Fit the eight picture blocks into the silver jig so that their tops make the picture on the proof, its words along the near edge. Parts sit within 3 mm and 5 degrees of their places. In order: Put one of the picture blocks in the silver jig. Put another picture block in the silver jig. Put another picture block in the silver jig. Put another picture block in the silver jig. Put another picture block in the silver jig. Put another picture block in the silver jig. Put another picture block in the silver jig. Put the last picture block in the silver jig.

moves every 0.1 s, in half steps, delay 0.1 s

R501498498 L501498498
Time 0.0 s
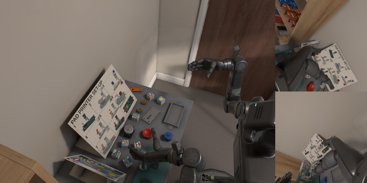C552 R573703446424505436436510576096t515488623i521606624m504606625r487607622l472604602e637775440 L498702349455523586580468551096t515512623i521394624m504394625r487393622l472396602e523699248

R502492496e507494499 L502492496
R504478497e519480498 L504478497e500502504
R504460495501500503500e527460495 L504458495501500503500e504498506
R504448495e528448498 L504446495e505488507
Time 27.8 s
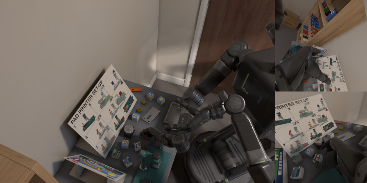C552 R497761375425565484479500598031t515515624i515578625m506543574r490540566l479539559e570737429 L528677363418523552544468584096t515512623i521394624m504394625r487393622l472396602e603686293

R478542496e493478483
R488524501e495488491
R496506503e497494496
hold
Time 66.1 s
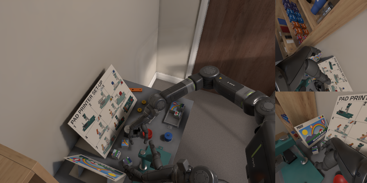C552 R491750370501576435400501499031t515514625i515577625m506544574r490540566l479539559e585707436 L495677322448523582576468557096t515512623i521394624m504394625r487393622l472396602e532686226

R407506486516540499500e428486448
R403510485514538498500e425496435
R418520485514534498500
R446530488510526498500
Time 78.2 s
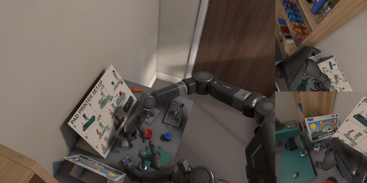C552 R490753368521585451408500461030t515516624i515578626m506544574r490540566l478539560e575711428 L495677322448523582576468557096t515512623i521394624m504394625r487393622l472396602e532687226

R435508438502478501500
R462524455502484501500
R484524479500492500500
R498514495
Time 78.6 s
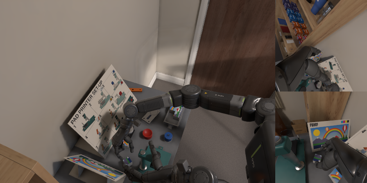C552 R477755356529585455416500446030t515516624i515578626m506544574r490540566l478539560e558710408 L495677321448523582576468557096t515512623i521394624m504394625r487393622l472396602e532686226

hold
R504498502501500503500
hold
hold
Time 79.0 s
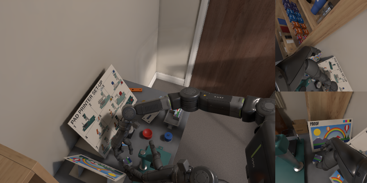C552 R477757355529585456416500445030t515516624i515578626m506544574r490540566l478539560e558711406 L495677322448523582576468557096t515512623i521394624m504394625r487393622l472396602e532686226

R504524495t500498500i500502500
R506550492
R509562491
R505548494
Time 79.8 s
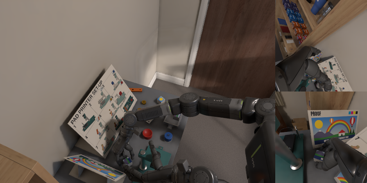C552 R478769353529585456417500445032t515514624i515579626m506544574r490540566l478539560e558717402 L495677321448523582576468557096t515512623i521394624m504394625r487393622l472396602e532686226

hold
hold
hold
R504496502
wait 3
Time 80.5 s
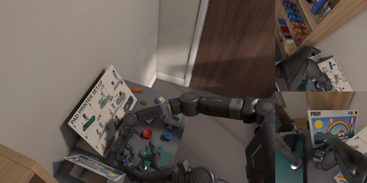C552 R478769354529585456416500445032t515514624i515579626m506544574r490540566l478539560e558717403 L495677322448523582576468557096t515512623i521394624m504394625r487393622l472396602e532686226

Rt500503500i500497500
Rt500506500i500495500
Ri500495500
Rt500505500i500494500
Rt500504500i500494500
Rt500504500i500494500
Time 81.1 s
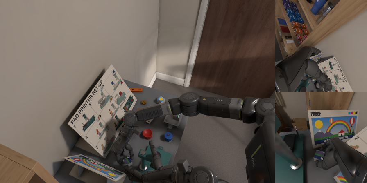C552 R478769353529585456416500445024t515520624i515574626m506544574r490540566l478539560e558717403 L495677322448523582576468557096t515512623i521394624m504394625r487393622l472396602e532686226

Rt500504500i500494500
Rt500505500i500494500
Rt501513497i502486496m500500499r500500499l501500499
Rt502528491i504473490m500500497r500500497l501500497
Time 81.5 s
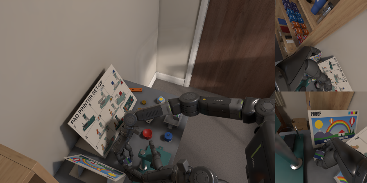C552 R478769353529585456416500445018t515523625i515569626m506544574r490540566l478539560e558717403 L495677322448523582576468557096t515512623i521394624m504394625r487393622l472396602e532686226

R503494499t504539484i507463482
R503476499i506464483m500500497r500500497
R505454504500502500500t504539483i507463482m500500497r500500497l500500498
R516440527500510500500m500500497l501500498e520472556
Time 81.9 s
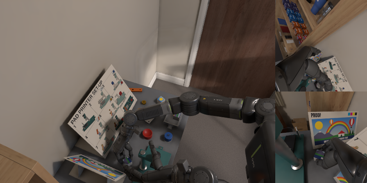C552 R478766353529585456416500445016t515525624i515567625m506544570r490540563l479540557e558717403 L495677322448523582576468557096t515512623i521394624m504394625r487393622l472396602e532686226

R530440554500518500500t504538484i506462482m500500497r500500497l501501498
R545452582498526499500m500500497r500501497l500501498
R554468595498530499500
R563480599498534499500m500500497r500501497l500500498
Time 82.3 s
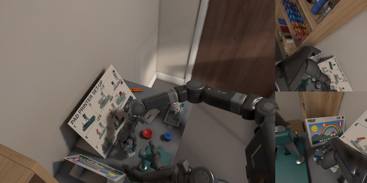C552 R484756365523585452410500457016t515525624i516567625m507544567r490540559l479541554e567712418 L495677322448523582576468557096t515512623i521394624m504394625r487393622l472396602e532686225

R569480593500534500500
R577482584500536500500m500501498r500501498l500501498e610470581
R586482575498538499500e616462573
R596484568498540499500
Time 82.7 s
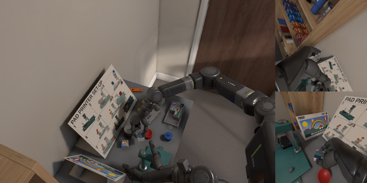C552 R498752383509585448402499481016t515525624i516567625m507544564r490541557l478541552e587708437 L495677322448523582576468557096t515512623i521394624m504394625r487393622l472396602e532686225

R599486561501538498500m500501499r500502499
R601486557501538498500
R603490554500538500500
R602496551498536499500
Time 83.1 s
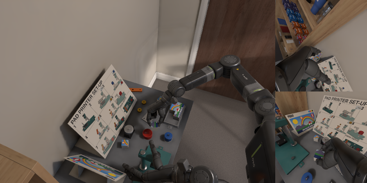C552 R517750397495585447400500509017t515525624i516567625m506545563r490543556l478542551e613699448 L495677322448523582576468557096t515512623i521394624m504394625r487393622l472396602e532687225

R604502552498534499500
R599512552501532498500
R591522550501528498500
R569532537500522500500
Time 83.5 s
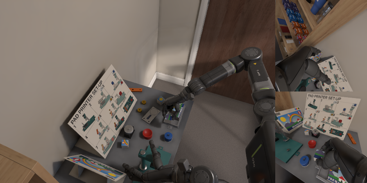C552 R537751408483585450405499532017t515525624i516567625m506546563r490543556l478542551e637689449 L495677322448523582576468557096t515512623i521394624m504394625r487393622l472396602e532687225

R544534523500516500500
R521524508
hold
hold
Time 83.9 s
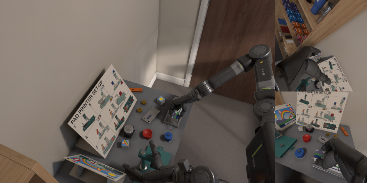C552 R545757412478585452409499541017t515525624i516567625m506546563r490543556l478542551e646684447 L495677322448523582576468557096t515512623i521394624m504394625r487393622l472396602e532687225

hold
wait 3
R497498496
hold
hold
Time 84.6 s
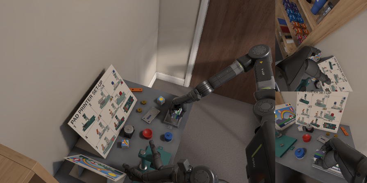C552 R545757412478585452409500541017t515525624i516567625m506546563r490543556l478542551e645684448 L495677322448523582576468557096t515512623i521394624m504394625r487393622l472396602e532687225

hold
R501510498500502500500
R503522499
R501528498
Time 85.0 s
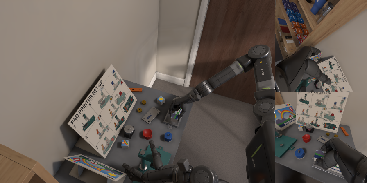C552 R545758412478585452409500541017t515525624i516567625m506546563r490543556l478542551e645684448 L495677322448523582576468557096t515512623i521394624m504394625r487393622l472396602e532687225

R500524500
R502516505
R506506510
R507502508
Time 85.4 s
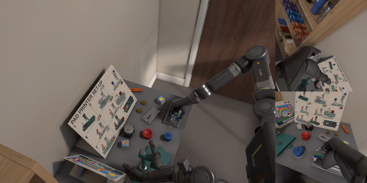C552 R545763413478585452409500542017t515525624i516567625m506546563r490543556l478542551e643686448 L495677322448523582576468557096t515512623i521394624m504394625r487393622l472396602e532687225

R504502502
R503506499
R503510499
R504514497
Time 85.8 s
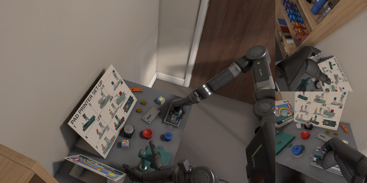C552 R546764413478585452409500542017t516525624i516567625m506546563r490543556l478542551e644686448 L495677322448523582576468557096t515512623i521394624m504394625r487393622l472396602e532687225

R504514495
R504508495
hold
Rt505539483
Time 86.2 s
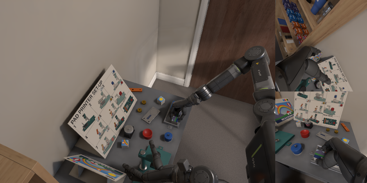C552 R546767413478585452409500542017t516525624i516567625m506546563r490543556l478542551e643687448 L495677322448523582576468557096t515512623i521394624m504394625r487393622l472396602e532687226

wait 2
R501498498t502521494i503479493
Rt499500500i500499500
Rt500499500i500501500
Rt500499500i500501500
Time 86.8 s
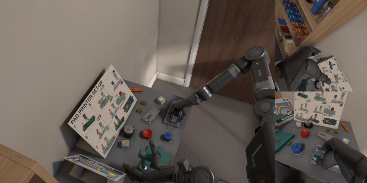C552 R546767413478585452409500542019t516523624i516569626m506546563r490543556l478542551e643686448 L495677322448523582576468557096t515512623i521394624m504394625r487393622l472396602e532687226

Rt500499500i500501500
Rt500498500i500502500
Rt500492499i500508499m500499504r500498504l500499501
Ri500509500m500498507r500499504l501498505
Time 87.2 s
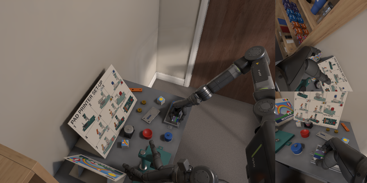C552 R546767413478585452409500542022t516521625i516571626m506545563r490543556l478542551e643686448 L495677322448523582576468557096t515512623i521394624m504394625r487393622l472396602e532687226

Rt499496500i499505500m500498507r500498507l500499504
Rm500499507l500499503
R499486497r499500503l500500502
R501466498t500501500i500499500r500500502
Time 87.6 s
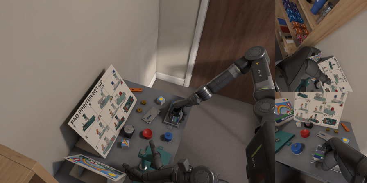C552 R546767413478585452409500542030t515515624i515578626m506543572r490541563l478540556e643686448 L495677322448523582576468557096t515512623i521394624m504394625r487393622l472396602e532687225

R493450492503494499500m500500501r500500502l500500502
R480444477509480495500
R466452459513468495500m500500501r500500502l500500502
R459466447515462496500
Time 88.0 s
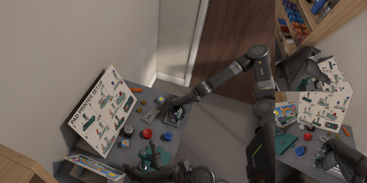C552 R544757410483587454406500534029t515516624i515577626m506543574r490541565l478540558e644684448 L495677322448523582576468557096t515512623i521394624m504394625r487393622l472396602e532687225

R454478447515462496500l501500501
R454482447515462496500
R457484451516462499500
R456486452515462501500l500499501e429532499
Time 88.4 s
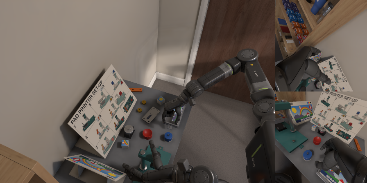C552 R536754400497592460400500508029t515516624i515577626m506543574r490541566l479540559e633691449 L495677322448523582576468557096t515512623i521394624m504394625r487393622l472396602e532687226

R455488459517462501500e427526496
R454490462516462503500e424520492
R455492465516462503500e427520490
R453492469516462503500e429522486
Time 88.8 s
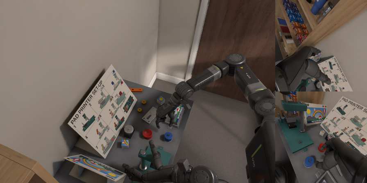C552 R527752393505596471402500481029t515516624i515577626m506543574r490541566l478539560e618697449 L495677322448523582576468557096t515512623i521394624m504394625r487393622l472396602e532687226

R454492471515462505500
R453494473514462507500
R452494475514464509500
R453494478514464509500
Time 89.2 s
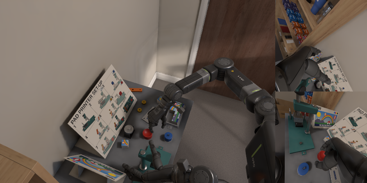C552 R517751388508598483410500455029t515516624i515577626m506543574r490541566l478539560e604701446 L495677322448523582576468557096t515512623i521394624m504394625r487393622l472396602e532686226

R454496480514462509500
R451496481515462511500
R451496481513462511500
R452496484512462512500
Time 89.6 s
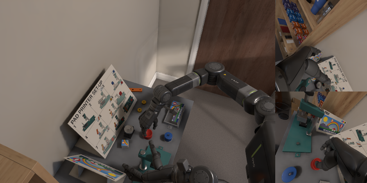C552 R507751385505600494425500434029t515516624i515577626m506543574r490541566l478539560e592704440 L495677322448523582576468557096t515512623i521394624m504394625r487393622l472396602e532686226

R451496486512462512500
R450496485511464514500
R448498484508464515500
R449498487507462514500
